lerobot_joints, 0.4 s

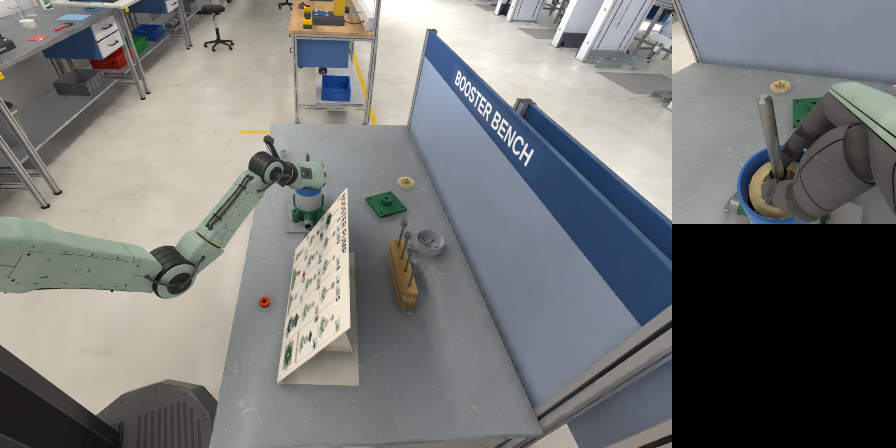R joints -28 33 88 1 -68 52, 733 403 162, 13 63 -76, 98 -19 2, 6, tips 22 37 148, 21 72 151, 9 54 76, -14 52 68. Torso joints 602. Base. Camera 475 -468 808, 28 67 -68, 94 -35 4
{"j1.pos": -28.0, "j2.pos": 33.2, "j3.pos": 88.2, "j4.pos": 1.3, "j5.pos": -68.2, "j6.pos": 52.5, "grip.pos": 5, "thumb_x.pos": 22.1, "thumb_y.pos": 37.3, "thumb_z.pos": 148.4, "index_x.pos": 21.3, "index_y.pos": 72.0, "index_z.pos": 150.5, "middle_x.pos": 8.5, "middle_y.pos": 53.5, "middle_z.pos": 75.7, "ring_x.pos": -13.8, "ring_y.pos": 51.9, "ring_z.pos": 68.2, "t1.pos": 602.5, "forward.pos": 0.0, "left.pos": 0.0, "turn_left.pos": 0.0}

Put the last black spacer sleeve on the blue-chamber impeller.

{"j1.pos": -27.9, "j2.pos": 34.1, "j3.pos": 89.3, "j4.pos": 1.3, "j5.pos": -70.2, "j6.pos": 52.4, "grip.pos": 14, "thumb_x.pos": 20.7, "thumb_y.pos": 31.9, "thumb_z.pos": 148.5, "index_x.pos": 20.8, "index_y.pos": 78.3, "index_z.pos": 150.5, "middle_x.pos": 8.5, "middle_y.pos": 53.0, "middle_z.pos": 79.7, "ring_x.pos": -13.8, "ring_y.pos": 49.9, "ring_z.pos": 73.2, "t1.pos": 602.6, "forward.pos": 0.2, "left.pos": 0.0, "turn_left.pos": 0.0}
